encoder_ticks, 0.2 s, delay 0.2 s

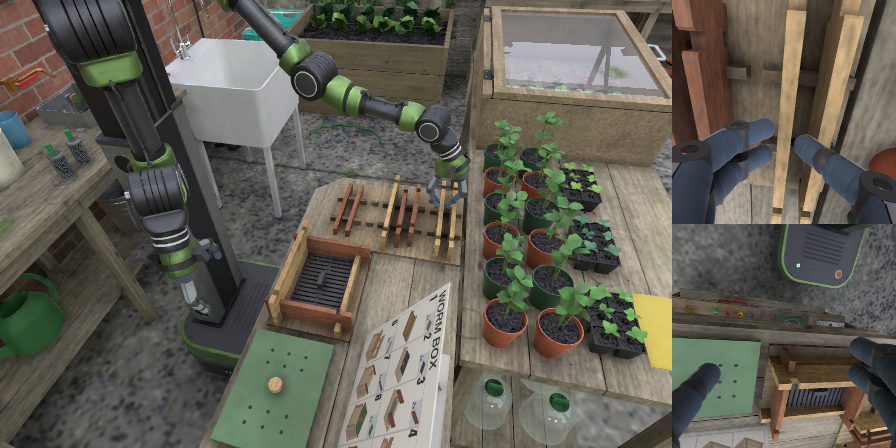R joints 47 -9 138 -7 -105 -154, 289 -423 216, 3 28 -96, -26 93 26, 100, tips 0 -59 146, 12 58 147, -12 58 147. L joints -13 42 44 -2 -48 -164, 741 55 92, -6 -14 -99, 100 -1 -6, 16, tips 0 17 145, 12 -16 147, -12 -16 147. Torso joints 755. Base. Camera 697 -822 864, -21 67 -71, 97 26 -4
2587,1947,3623,1966,856,297,100,0,-59,146,12,58,147,-12,58,147,1905,2521,2551,2030,1499,180,16,0,17,145,12,-16,147,-12,-16,147,755,0,0,2048

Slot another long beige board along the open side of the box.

2587,1947,3623,1966,856,297,100,0,-59,146,12,58,146,-12,58,147,1907,2525,2519,2033,1530,179,16,0,17,146,12,-17,146,-12,-16,146,755,0,0,2048
